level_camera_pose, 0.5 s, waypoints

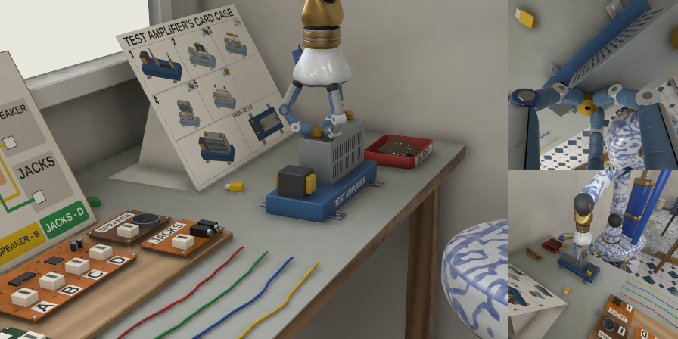R 103 393 1337, 0 100 0, 99 0 -15, 16, tips 0 -21 131, 12 2 131, -9 11 131. Camera 503, -1 32 95, 100 2 0
R526598584500600500599500485016t500500500i500500500m500500500

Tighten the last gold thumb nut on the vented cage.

R526598584501600500600499491016t500499500i500502500m498500500
